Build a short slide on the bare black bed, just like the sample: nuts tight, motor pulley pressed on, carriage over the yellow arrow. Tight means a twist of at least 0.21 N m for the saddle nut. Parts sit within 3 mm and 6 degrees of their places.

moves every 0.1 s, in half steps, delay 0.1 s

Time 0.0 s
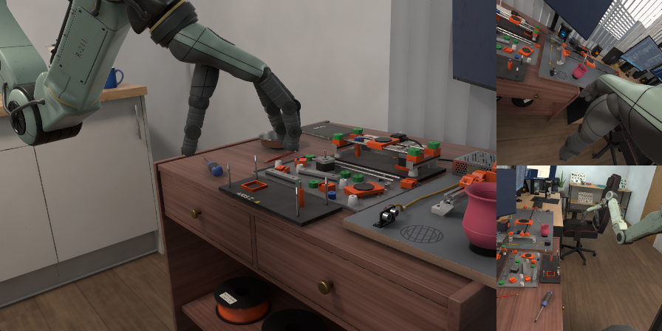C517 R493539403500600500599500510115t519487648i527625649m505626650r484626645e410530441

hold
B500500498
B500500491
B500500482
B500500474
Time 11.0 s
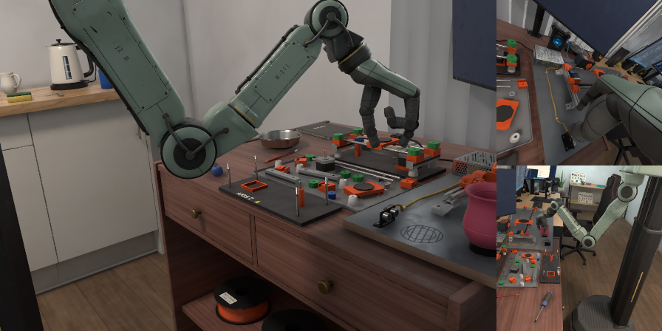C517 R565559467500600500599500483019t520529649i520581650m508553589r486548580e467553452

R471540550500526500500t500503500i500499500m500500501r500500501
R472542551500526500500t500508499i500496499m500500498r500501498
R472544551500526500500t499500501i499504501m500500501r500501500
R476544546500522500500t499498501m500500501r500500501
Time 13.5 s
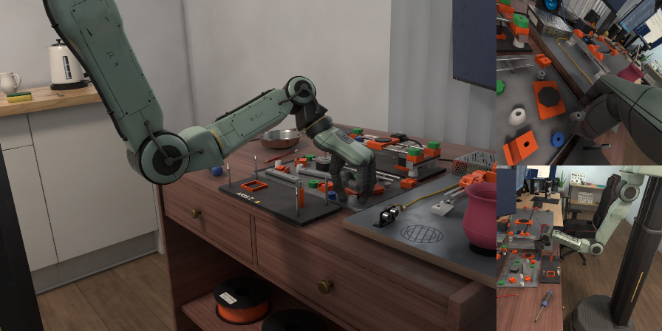C517 R553597489500600500585500448011t519534649i521578650m508552590r486548580e452557458

Rt500506500i501494500
Rt501503499i501496499
Rt501509497i502490497m500500498r500500497
Rt501515495i502485495m500499496r500500496
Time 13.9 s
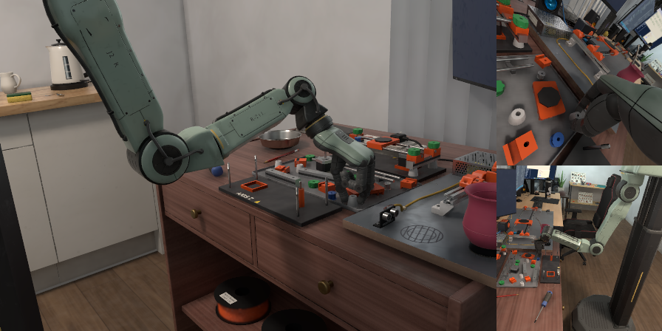C517 R553597489500600500585500448006t519538649i521574651m508552590r486548580e452557458

Rt501518494i502483494
Rm500500496r500500496
Rt502517495i503483494m500500496
Rm500500496r500500497
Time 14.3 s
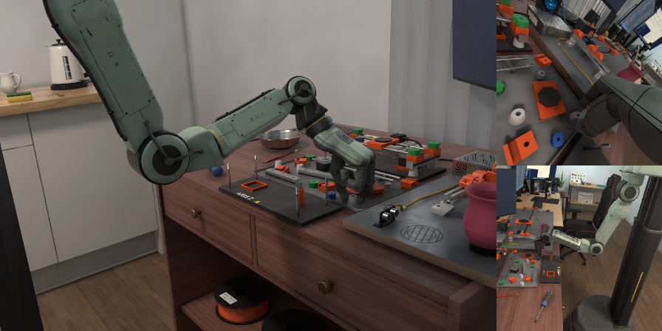C517 R553597489500600500585500448004t519539648i521573650m508552585r487549575e452557458

Rm500500496r500501497
hold
R500496500m500500496r500501497
R500482500
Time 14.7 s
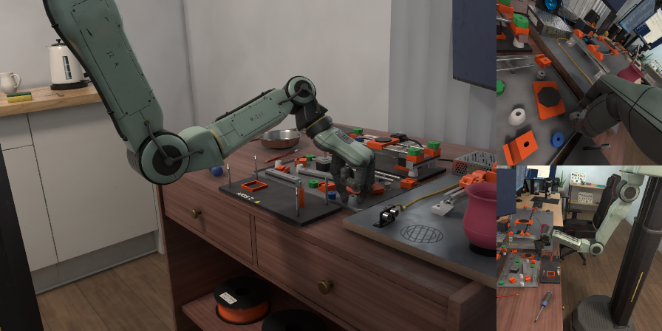C517 R553597489500600500585500448004t519539649i521573650m508552581r486550572e452557458

R500464500m500500497r500501497
R498448499
R491440499500498500500m500501498r500501498
R473440496500494500500
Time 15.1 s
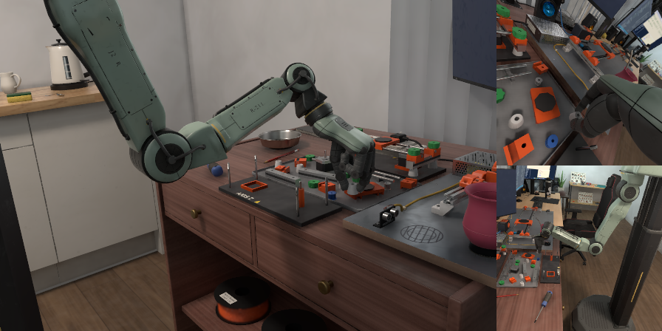C517 R553588489501600500586500448004t519539649i521573650m508552577r486551568e453556459

R455442491499490502500
R445448489499488502500
R446456490500486500500
R457482492499488502500
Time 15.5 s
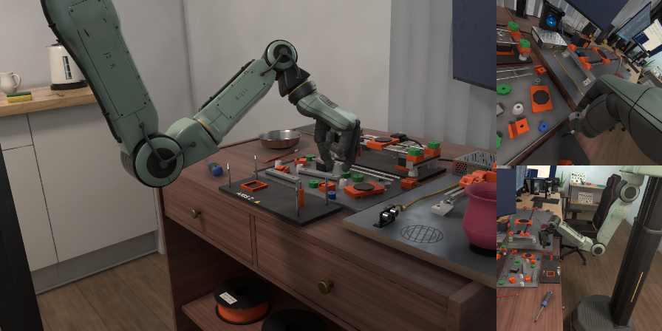C517 R543575487501600500589499455005t519539649i521573650m508553576r486551568e449558457

R472504495
R487508498499498502500
hold
hold
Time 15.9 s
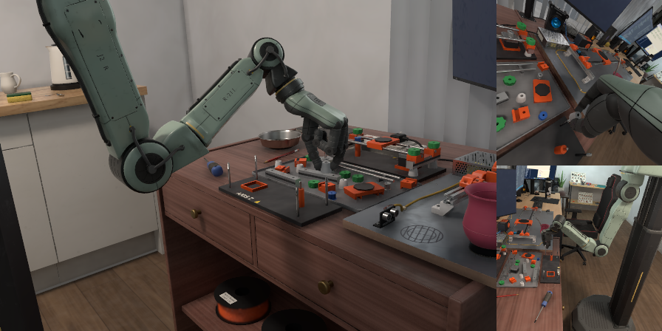C517 R538575486500600499591500459005t519539649i521573650m508553576r486551568e444559455

R500502500
R500506500
R500510500499500497500
R500510500
R497510501
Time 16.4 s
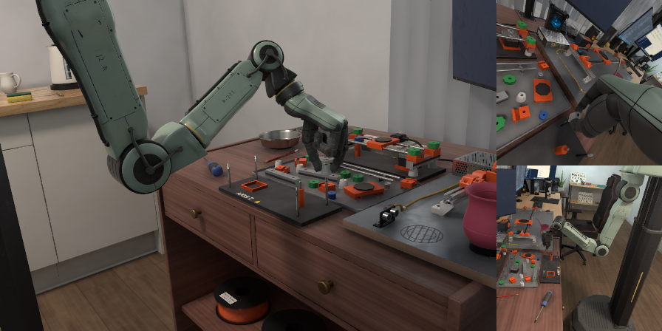C517 R538576486501600499591499459005t519539649i521573650m508553576r486551568e444559454

R500510500
R500510500
R500510500
R500508500
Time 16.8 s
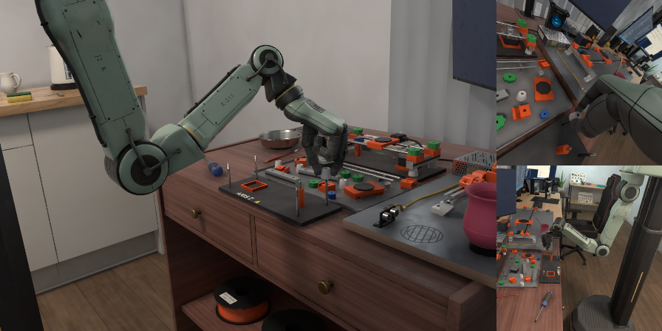C517 R538579487501600499591498459005t519539649i521573650m508553576r486551568e442560454

R500506500
hold
hold
R498522499
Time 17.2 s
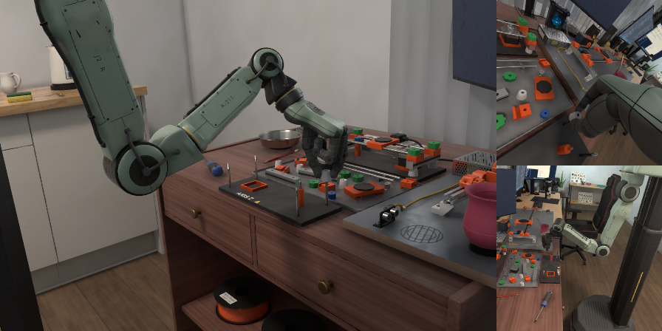C517 R538580487501600499591498459005t519539649i521573650m508553576r486551568e442560453

R498544499
R500554500
R500554500
R500546500
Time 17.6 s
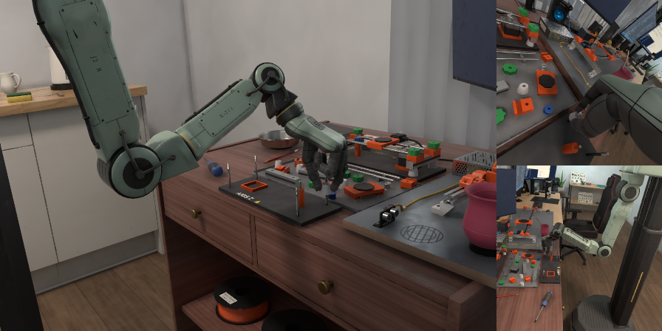C517 R538589486501600499591499459005t520539649i521573650m508553576r486551568e439560452

R500530500t502513496i502487496m500501500r500501500
R499514502t501504499i501496499m500501500r500501500
Rt500499500i500501500m500499500r500499500
R500500500m500499500r500499500
